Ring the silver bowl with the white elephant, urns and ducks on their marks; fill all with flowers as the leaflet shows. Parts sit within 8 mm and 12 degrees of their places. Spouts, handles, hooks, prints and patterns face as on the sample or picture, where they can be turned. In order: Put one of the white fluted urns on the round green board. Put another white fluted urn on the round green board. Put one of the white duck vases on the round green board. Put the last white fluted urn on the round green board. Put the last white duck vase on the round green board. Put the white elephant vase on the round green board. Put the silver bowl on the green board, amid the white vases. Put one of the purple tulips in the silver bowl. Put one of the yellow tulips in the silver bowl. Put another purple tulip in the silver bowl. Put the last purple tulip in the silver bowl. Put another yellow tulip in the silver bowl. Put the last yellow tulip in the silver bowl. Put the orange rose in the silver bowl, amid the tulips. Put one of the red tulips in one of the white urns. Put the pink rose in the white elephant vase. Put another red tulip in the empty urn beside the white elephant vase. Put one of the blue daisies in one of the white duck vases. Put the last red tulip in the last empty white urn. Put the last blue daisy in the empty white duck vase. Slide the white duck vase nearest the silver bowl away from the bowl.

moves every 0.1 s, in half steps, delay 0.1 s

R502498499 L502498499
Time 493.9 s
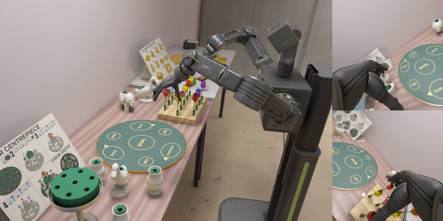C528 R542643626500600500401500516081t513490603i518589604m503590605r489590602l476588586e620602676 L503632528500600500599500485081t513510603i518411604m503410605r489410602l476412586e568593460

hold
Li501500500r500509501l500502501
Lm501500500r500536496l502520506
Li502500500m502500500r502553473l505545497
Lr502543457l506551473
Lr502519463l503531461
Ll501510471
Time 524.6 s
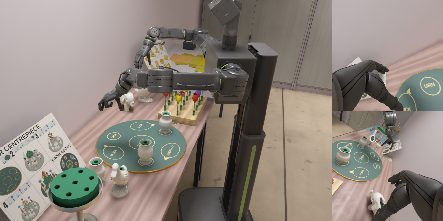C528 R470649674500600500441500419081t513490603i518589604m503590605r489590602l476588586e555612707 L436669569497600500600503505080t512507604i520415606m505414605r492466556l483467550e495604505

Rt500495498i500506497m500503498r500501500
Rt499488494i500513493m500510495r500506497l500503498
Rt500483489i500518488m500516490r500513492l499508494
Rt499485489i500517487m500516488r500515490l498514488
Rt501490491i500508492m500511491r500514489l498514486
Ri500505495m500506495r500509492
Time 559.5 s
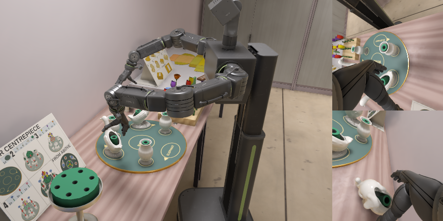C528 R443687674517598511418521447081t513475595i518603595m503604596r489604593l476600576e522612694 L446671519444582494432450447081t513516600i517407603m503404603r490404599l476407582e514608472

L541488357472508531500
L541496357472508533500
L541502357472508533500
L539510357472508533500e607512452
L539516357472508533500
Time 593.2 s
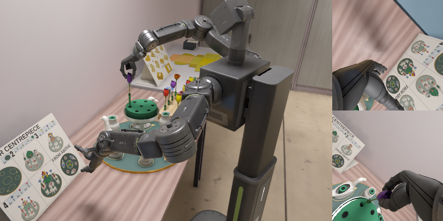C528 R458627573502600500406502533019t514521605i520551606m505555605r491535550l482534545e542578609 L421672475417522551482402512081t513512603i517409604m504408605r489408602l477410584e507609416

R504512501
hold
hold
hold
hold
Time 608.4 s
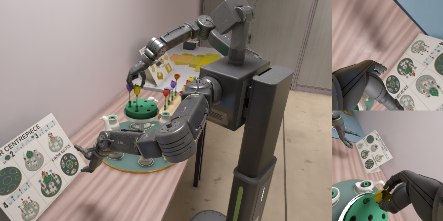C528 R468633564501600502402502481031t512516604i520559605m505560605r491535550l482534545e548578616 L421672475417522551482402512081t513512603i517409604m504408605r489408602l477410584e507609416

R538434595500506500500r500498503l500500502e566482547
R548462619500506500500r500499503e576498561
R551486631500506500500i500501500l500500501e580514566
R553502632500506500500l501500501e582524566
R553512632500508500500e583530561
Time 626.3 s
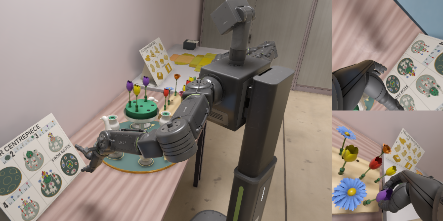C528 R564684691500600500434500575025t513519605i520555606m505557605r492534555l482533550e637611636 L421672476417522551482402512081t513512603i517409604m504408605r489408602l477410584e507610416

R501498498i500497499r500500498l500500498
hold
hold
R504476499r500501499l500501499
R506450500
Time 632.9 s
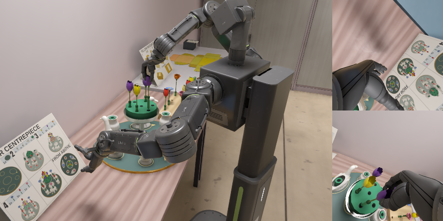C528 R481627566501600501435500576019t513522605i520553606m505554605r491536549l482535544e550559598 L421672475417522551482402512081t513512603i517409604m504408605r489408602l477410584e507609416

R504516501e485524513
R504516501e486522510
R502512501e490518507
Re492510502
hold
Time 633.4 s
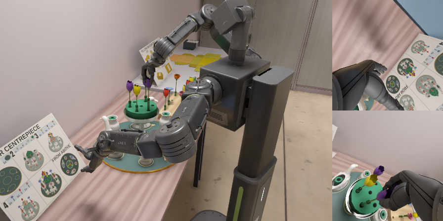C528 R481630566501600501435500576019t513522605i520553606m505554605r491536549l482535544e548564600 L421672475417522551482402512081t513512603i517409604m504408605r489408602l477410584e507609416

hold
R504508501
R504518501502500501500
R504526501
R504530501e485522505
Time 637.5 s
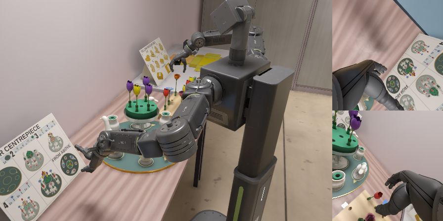C528 R520646645500600499401500515050t513508605i520570606m505570605r491534556l482533550e617594642 L421672475417522551482402512081t513512603i517409604m504408605r489408602l477410584e507609416

R554574605502470499500e523542500
R553580601502470499500e507538502
R551586595502470499500
R546590586502470499500
R536586565502474499500
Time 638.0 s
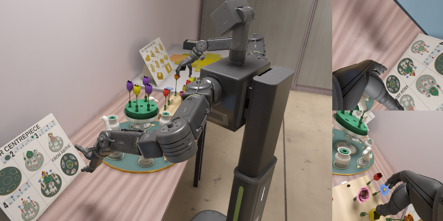C528 R531662666501600499400500494050t513508605i520570606m505570605r491534556l482533550e621603642 L421672476417522551482402512081t513512603i517409604m504408605r489408602l477410584e507610416

R523576541502478501500
R513550521
hold
hold
hold
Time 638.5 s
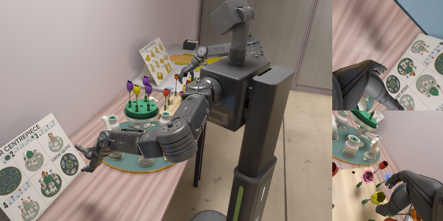C528 R534674673500600500402500482050t513508605i520570606m505570605r491534556l482533550e618610644 L421672476417522551482402512081t513512603i517409604m504408605r489408602l477410584e507610416

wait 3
R501500498
hold
R501498498
hold
R499498498
hold
hold
R502522499500498500500t500502500i500498500m500497500
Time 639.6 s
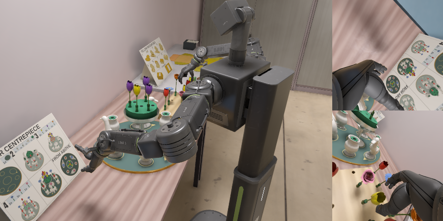C528 R534674673500600500402500482050t513508605i520570606m505570605r491534556l482533550e618610644 L421672476417522551482402512081t513512603i517409604m504408605r489408602l477410584e507610416

R502544499t500504500i500495500m500495500
R502556499t500505500m500495500
R502550499t500504500i500495500m500495500
R501534498t500504500i500495500m500495500
Rt500504500i500495500m500495500
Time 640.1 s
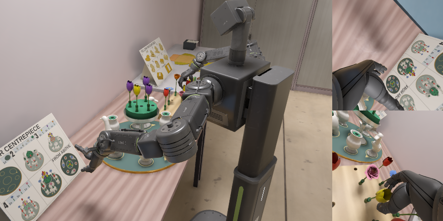C528 R534682673500600500402500481039t513512605i520564606m505564605r491534556l482533550e616613644 L421672476417522551482402512081t513512603i517409604m504408605r489408602l477410584e507610416

Rt500504500i500494500m500495500
Rt500505500i500494500m500495500
Rt499505500i500494500m500495500
Rt499500500i500494500m500495500
Rt500504499i500498499m500499499
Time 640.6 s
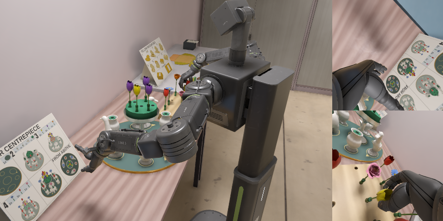C528 R534684673500600500402500481028t513517605i520557606m505557606r491534556l482533550e615614644 L421672476417522551482402512081t513512603i517409604m504408605r489408602l477410584e507610416

Rt501509498i500497499m500498499r500500498l501500498
R502486499t501510498i500499499e500490500
R502466501i499496499m500496499r500500497e504480501
R502434499l500500498
R502404499r500500498
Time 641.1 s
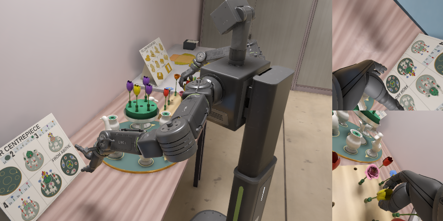C528 R534681673500600500402500481025t513519604i520556605m505557605r492533553l482533548e616612644 L421672476417522551482402512081t513512603i517409604m504408605r489408602l477410584e507609416

R499378496r500500498l500500498
R498364492
R495358485e513458494
R491358476r500501498l500501499e508454493
R482364461e502452493
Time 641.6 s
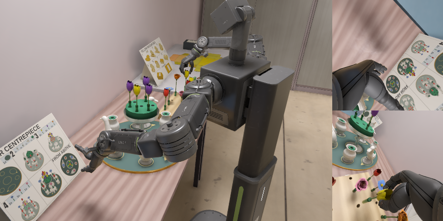C528 R533656672500600500402500481024t513519604i520555605m505556605r492533551l482533546e620605643 L421672476417521551482402512081t513512603i517409604m504408605r489408602l477410584e507609416

R473374443
R463386423
R456400409
R453414397
R448426388r500501499
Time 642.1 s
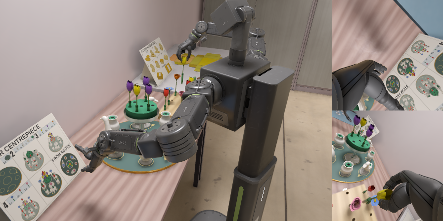C528 R526632658500600500402500481023t513520604i520555605m505556605r492534549l482534545e619596642 L421672476417522551482402512081t513512603i517409604m504408605r489408602l477410584e507609416

R445436383e463452496
R444444379e457448494
R443452377e450446492
R442460373e443448490
R439466372e436448488
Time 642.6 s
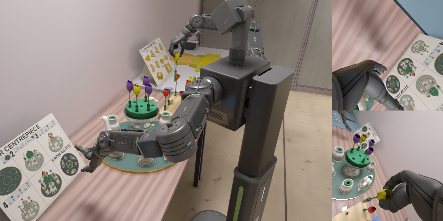C528 R514620635501600501402501481023t513520604i520555605m505556605r492535549l482534545e612587641 L421672475417522551482402512081t513512603i517409604m504408605r489408602l477410584e507609416

R439474372e428448484
R439480372i500496499m500496498e422446477
R441490369e419446472
R441498369e413448465
R441508371e409452460
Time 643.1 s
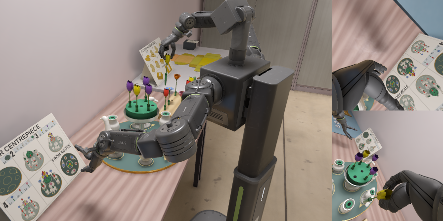C528 R501615608501600501402501481022t513520604i520554605m506555605r492535549l482534545e597575637 L421672475417522551482402512081t513512603i517409604m504408605r489408602l477410584e507609416

R442524375e405460455
R444540379e402468452
R449548392e409476452
R460550412e421484457
R473540437
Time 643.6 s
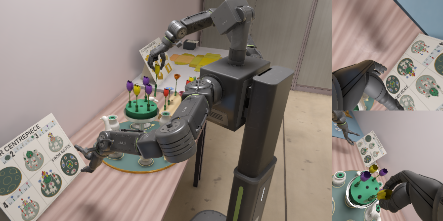C528 R489621584501600501402501482022t513520604i520554605m506555604r492535549l482534545e577567628 L421672475417522551482402512081t513512603i517409604m504408605r489408602l477410584e507609416

R488524466
hold
hold
hold
hold
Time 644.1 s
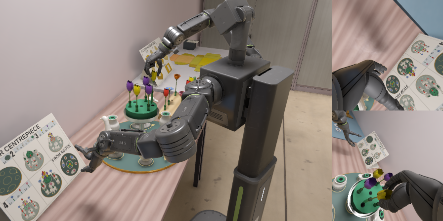C528 R486626578500600500402500482022t513520604i520554605m506555604r492535549l482534545e570566624 L421672475417522551482402512081t513512603i517409604m504408605r489408602l477410584e507609416

hold
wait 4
R504498501m499498500
hold
hold
R506502505501500498500
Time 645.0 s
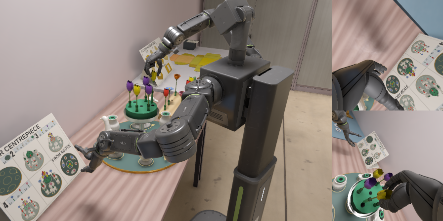C528 R486626578500600500402500481021t513520604i520554605m505555605r492535549l482534545e570566624 L421672475417522551482402512081t513512603i517409604m504408605r489408602l477410584e507609416

R506504507502500493500
R506506507
R503506503
R502508501
R504512501
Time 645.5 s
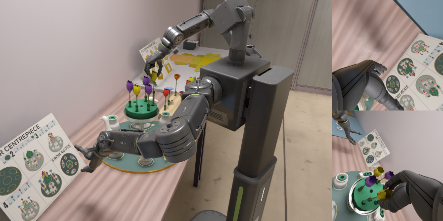C528 R487627579503600501402504481021t513521604i520554605m505555605r492535549l482534545e570566624 L421672475417522551482402512081t513512603i517409604m504408605r489408602l477410584e507609416

R504516501
R504518501
hold
hold
Rt499505500m500497499
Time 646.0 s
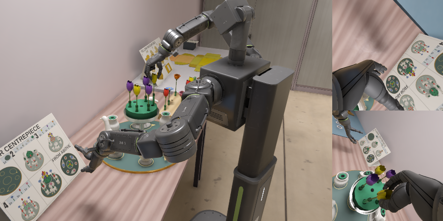C528 R487630579503600501402504481021t513521604i520554605m505555605r492535549l482534545e569567624 L421672475417522551482402512081t513512603i517409604m504408605r489408602l477410584e507609416

hold
hold
Rt500507499i500496500m500496499
R502504499
R502512499
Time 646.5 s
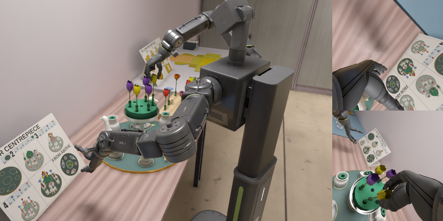C528 R487630579503600501402504481021t513521605i520553605m505555605r492535549l482534545e569567624 L421672475417522551482402512081t513512603i517409604m504408605r489408602l477410584e507609416

R502522499502500501500
R502528499
R502530499
R502530499e489504497
R502528501e491504496
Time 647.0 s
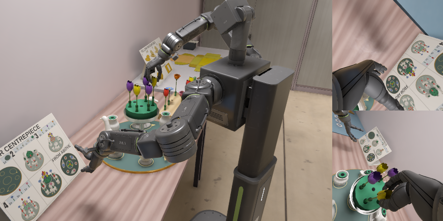C528 R486634579503600502402503482020t513521605i520553606m505554605r492535549l482534545e567568624 L421672475417522551482402512081t513512603i517409604m504408605r489408602l477410584e507609416

R504524501e491504498
R504518499e494504500
Re496504499
hold
hold
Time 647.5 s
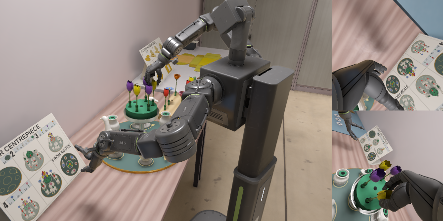C528 R486638579503600502402503482020t512521605i520552606m505554605r492535549l482534545e566569624 L421672475417522551482402512081t513512603i517409604m504408605r489408602l477410584e507609416

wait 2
R502502501t501503499i500499499m500499499
R502500501t500499500i500501500m500501500
hold
R502494501t500499500i500502500m500502500
R503478503t500498500i500502500m500503500
R506456505t500497500i500503500m500503500
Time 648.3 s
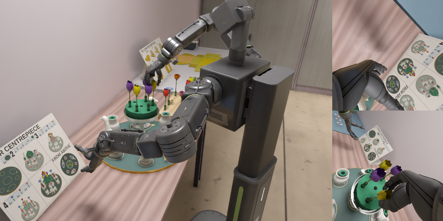C528 R486638579503600503402503481023t512519605i520553605m505555605r492535549l482534545e566569624 L421672475417522551482402512081t513512603i517409604m504408605r489408602l477410584e507609416

R509428518500504500500t500493500i500511500m500508500r500500502l500500501
R519408536500506500500t500488500i500516500m500513501l500499503e548478509
R533414570498512501500t500492500r500498503e569486523
R548436599498516501500r500498503l501499503e585498535
R558466620500520500500r500499503e594514543
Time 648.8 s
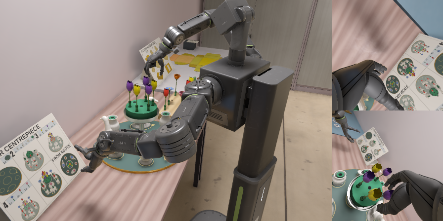C528 R488625584503600502401503485047t512509605i520569605m505568606r492534551l482533547e574566626 L421672475417522551482402512081t513512603i517409604m504408605r489408602l477410584e507609416

R562488632500520500500e596526543
R562504634500520500500r500500502l500500501e593536541
R564514633500520500500e592542537
R564520633500522500500e589544532
R564526633502522499500r500501501e583546528
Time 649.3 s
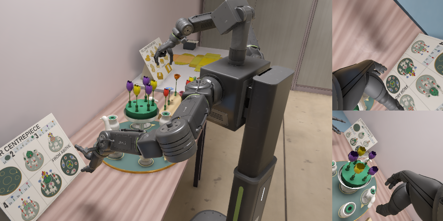C528 R500622610503600501400503498050t512508605i520571605m505570606r492533555l482533550e593571634 L421672475417522551482402512081t513512603i517409604m504408605r489408602l477410584e507609416

R564530633502522499500e578548523
R564536631502522499500e572550518
R564540631500522500500e567550514
R563544629500520500500e562552511
R562546628500520500500e554546507
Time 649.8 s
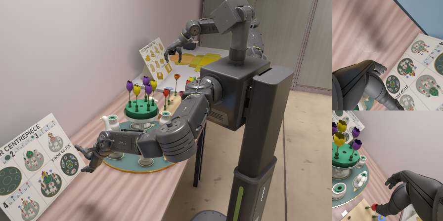C528 R513628637502600500401502514050t512508605i520571605m505570606r492534556l482533550e610581639 L421672475417522551482402512081t513512603i517409604m504408605r489408602l477410584e507609416

R560550626502520501500e544552508
R559554624502522501500e540556507
R559558624502522499500
R561562622502522499500
R558566620502522499500
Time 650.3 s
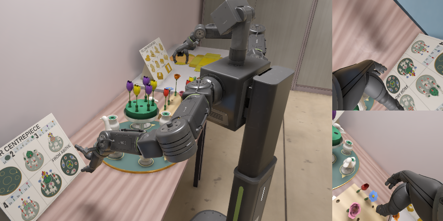C528 R524638663502600499404502528050t512508605i520571605m505570606r492534556l482533550e619592641 L421672475417522551482402512081t513512603i517409604m504408605r489408602l477410584e507609416

R558568619502520501500
R557570617502520501500
R557574615502522501500e492522507
R554580611502522499500e478524511
R550588606502522499500e474530510
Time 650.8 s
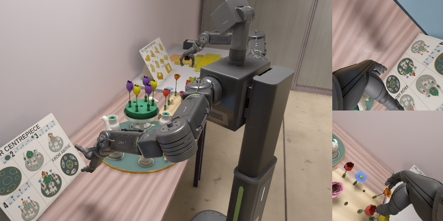C528 R536653687501600499409501542050t512508605i520571605m505570606r492534556l482533550e621600642 L421672476417522551482402512081t513512603i517409604m504408605r489408602l477410584e507609416

R545592597502522501500e468536512
R537588577502520501500e466536512
R527576557502516501500e467528510
R515552531e477522507
R506526515
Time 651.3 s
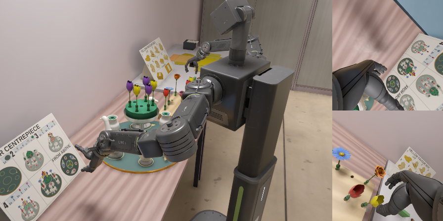C528 R545670706501600499416501554050t512508605i520571605m505570606r492534556l482533550e615606644 L421672476417522551482402512081t513512603i517409604m504408605r489408602l477410584e507609416

hold
hold
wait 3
R499498498
R499498496
hold
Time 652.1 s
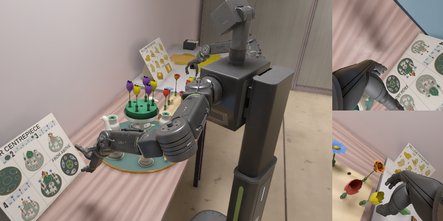C528 R545674708501600500417500556050t512508605i520571605m505570606r492534556l482533550e614608644 L421672476417522551482402512081t513512603i517409604m504408605r489408602l477410584e507609416

hold
hold
R501524496t500502500i500497500m500497500
R501546496500502500500t500505500i500495500m500495500
R501558496i500495500m500495500
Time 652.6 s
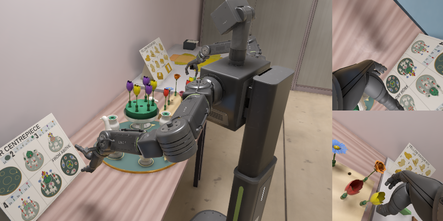C528 R545676707501600500417500556048t512509605i520569605m505569606r492534556l482533550e614608644 L421672476417522551482402512081t513512603i517409604m504408605r489408602l477410584e507609416

R501552498t500504500i500495500m501494500
R501534498t500504500i500495500m501494500
R501516498501500502500t500504500i500495500m500494500
Rt500504500i500495500m500494500
Rt500504500i500495500m500494500
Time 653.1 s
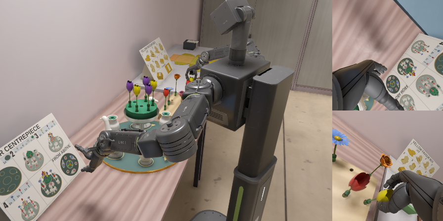C528 R545684707500600500417500556033t512515605i520561605m505559606r492534556l482533550e612612645 L421672476417522551482402512081t513512603i517409604m504408605r489408602l477410584e507609416

Rt500505500i500495500m500494500
Rt500500499i500495500m500499499
Ri500494500
Ri500494500
R501486498t500501500i500494500
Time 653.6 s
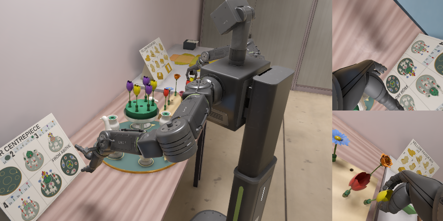C528 R545684707500600500417500556027t513516604i520554606m506557605r492534556l482533550e612612645 L421672476417522551482402512081t513512603i517409604m504408605r489408602l477410584e507609416

R501466498t500505500i499499499m500498499r500500499
R501436498t501507500r500500498l500501498
R501402498i499499499m500497500r500500497e521458494
R501378498i500497499e521450494
R497364497t500504499r500500498l501500498
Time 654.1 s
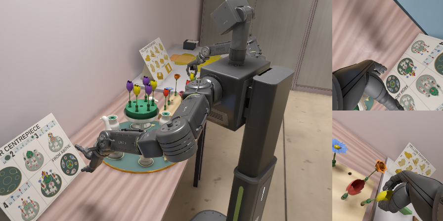C528 R545673707500600500417500556025t513518605i520553605m506556605r492534553l482533548e614609644 L421672476417522551482402512081t513512603i517409604m504408605r489408602l477410584e507609416

R493360492t500505499i499496499r500501498
R488358489t500507499i499496499m500496499
R479360479i499496499r500501498l500501499
R466364470t500508499l500501499e488448493
R452376456r500500498l500501499e479446494
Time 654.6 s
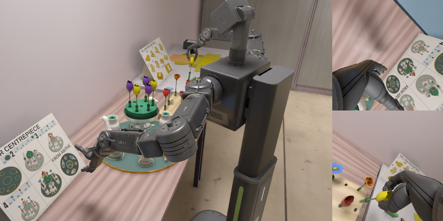C528 R542645705500600500417500556023t513518604i520552605m506555605r492535551l482534546e617599643 L421672476417522551482402512081t513512603i517409604m504408605r489408602l477410584e507609416

R435390442l500500499e471446494
R423406429t501506499e465450494
R416420418m499496499e460452493
R413432411t501506499e458454492
R410444406498498501500e454454491
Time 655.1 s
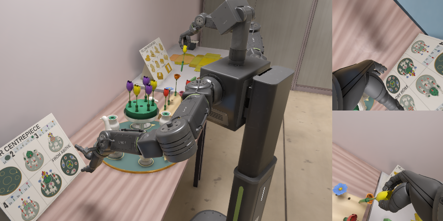C528 R528624692500600500417500556022t512519604i520552605m505554605r492535549l482534545e612588641 L421672476417522551482402512081t513512603i517409604m504408605r489408602l477410584e507609416

R411452401e449456490
R411458397e446456487
R412466392e443458483
R413470390t500508499i500496500m500497499e440458480
R417474387e437460479
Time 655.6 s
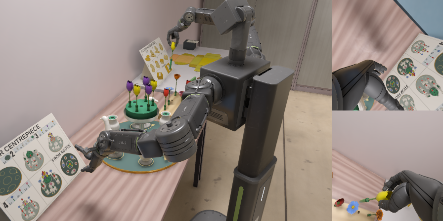C528 R509615672500600500417500556021t513519604i520551605m505553605r492535549l482534545e602579639 L421672476417522551482402512081t513512603i517409604m504408605r489408602l477410584e507609416

R419478386e436460475
R422482383e433462472
R423486381e430464468
R427490380e429466465
R428494377e428468461
